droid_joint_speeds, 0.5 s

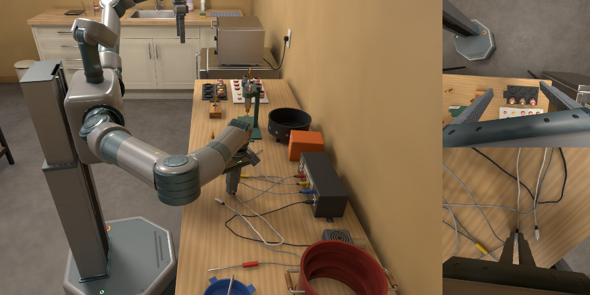R joints 113 64 -114 120 102 -79 -56, 490 -334 29, -4 10 -99, -95 -33 1, 11. L joints -4 124 18 86 124 -103 7, 445 573 342, 0 0 -100, 0 100 0, 128. Torso joints 602. Base. Camera 230 -1222 814, 20 81 -55, 97 -23 1

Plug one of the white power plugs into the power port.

[0.16, -0.06, 0.04, -0.12, 0.14, -0.09, 0.50, 1.00, 0.00, 0.00, 0.00, 0.00, 0.00, 0.00, 0.00, 0.00, 0.001, 0.000, 0.000, 0.000]
